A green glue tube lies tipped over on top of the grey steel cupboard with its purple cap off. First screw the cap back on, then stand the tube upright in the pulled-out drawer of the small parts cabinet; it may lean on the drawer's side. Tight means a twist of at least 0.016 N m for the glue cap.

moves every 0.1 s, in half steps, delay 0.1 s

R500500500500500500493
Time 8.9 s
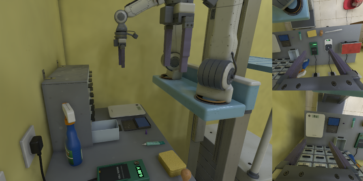C518 R478540486500600500524500403080e546450495 L523520361500600500524500403080e577450410

R506508492500498500500
R513524479500494500489
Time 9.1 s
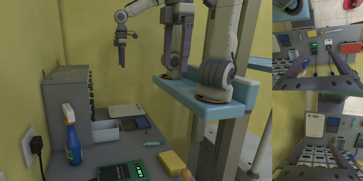C518 R478540486500600500524500403073e546450495 L523520361500600500525500403080e577450410

R524544461500490500500
R533564444500484500493
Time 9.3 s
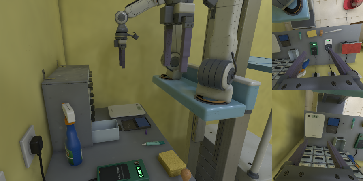C518 R479542485500600500526500403067e546450495 L523520361500600500525500403080e577450410

R544580430500480500500
R551592420500478500493
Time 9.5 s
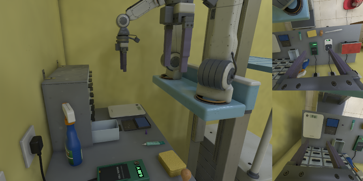C518 R481547481500600500529500404060e545450494 L523520361500600500525500403080e577450410

R553598415500476500500
R555602412498476501494
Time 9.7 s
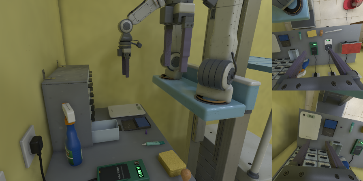C518 R485554475500600501535501406053e544450493 L523520361500600500525500403080e577450410

R555602412498476501500
R557602412498476501493
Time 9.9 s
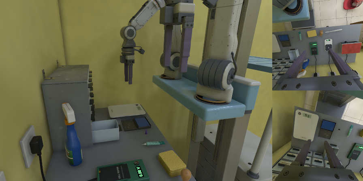C518 R490563466500600501542501409047e539451490 L523520361500600500525500403080e577450410

R557602412498476501500
R557602412498476501494
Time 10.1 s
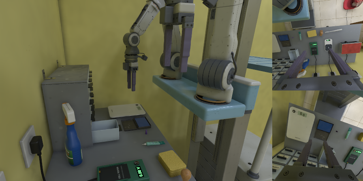C518 R494571460500600501548501412040e535452485 L523520361500600500525500403080e577450410

R555602412499476498500
R555604414499476498500
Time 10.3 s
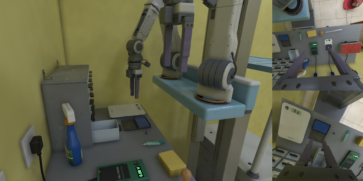C518 R497577455499600500552501415034e532453482 L523520361500600500525500403080e577450410

R552602415499476498500
R550600418498476501500
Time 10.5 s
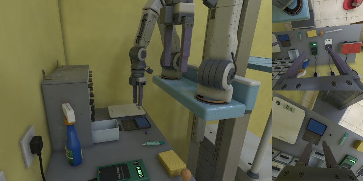C518 R501585448500600501557501418034e527456474 L523520361500600500525500403080e577450410

R546592425498478501500
R541582435498482501500
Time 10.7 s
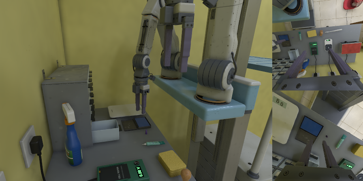C518 R506594441500600501564501423034e523462461 L523520361500600500525500403080e577450410

R532566448498486501500
R525552459498488501500
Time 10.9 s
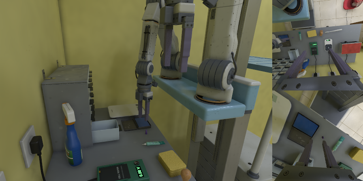C518 R508600436500600501567501426034e522466454 L523520361500600500525500403080e577450410

R519534473
R510520484
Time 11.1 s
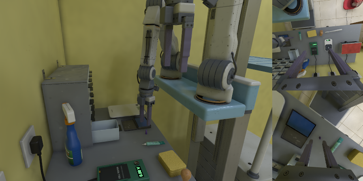C518 R510603434500600500568501427034e522468452 L523520361500600500525500403080e577450410

hold
hold
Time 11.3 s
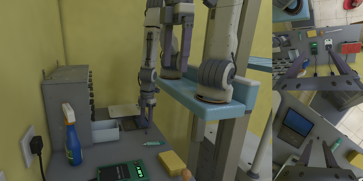C518 R511604433499600500569500428034e522470450 L523520361500600500525500403080e577450410

hold
R502502499499500498489
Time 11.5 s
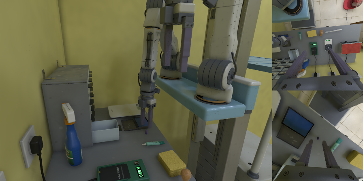C518 R511604433499600500569500428034e521470449 L523520361500600500525500403080e577450410

R502516499
R504530501499500498484
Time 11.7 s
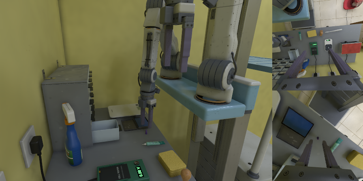C518 R511605432500600500569500428023e521470449 L523520361500600500525500403080e577450410

R502544501
R502550501
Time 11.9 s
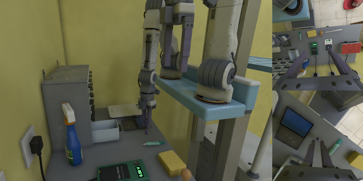C518 R511607433500600500569500428018e520471448 L523520361500600500525500403080e577450410

R502544499
R500536500
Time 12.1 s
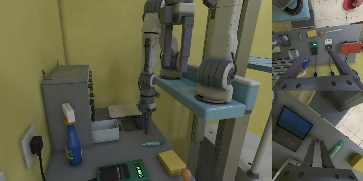C518 R511612433501600500569500428018e518476444 L523520361500600500525500403080e577450410

R500522500
R500512500
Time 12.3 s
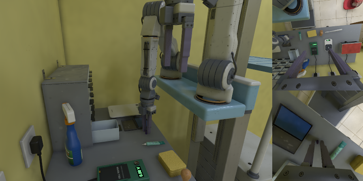C518 R511613433500600500569500428018e518477443 L523520361500600500525500403080e577450410

hold
R500502500500500500482
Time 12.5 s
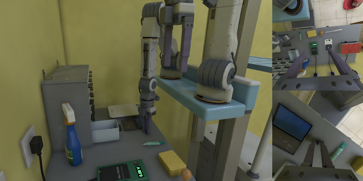C518 R511614433500600500569500428018e517478442 L523520361500600500525500403080e577450410

R500500500
hold
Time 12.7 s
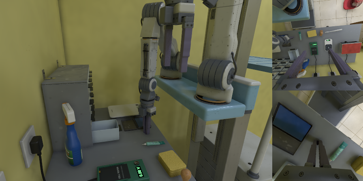C518 R511614433500600500569500428008e517478442 L523520361500600500525500403080e577450410

hold
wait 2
R500478500501494502500 L499520511501500498500
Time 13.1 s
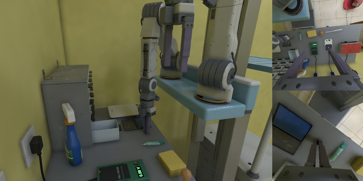C518 R511614433500600500569500428008e517478442 L523520361500600500525500403080e577450410

R500456500501486502500 L497542524501500496500
R496434501501474502500 L494574542503500491500
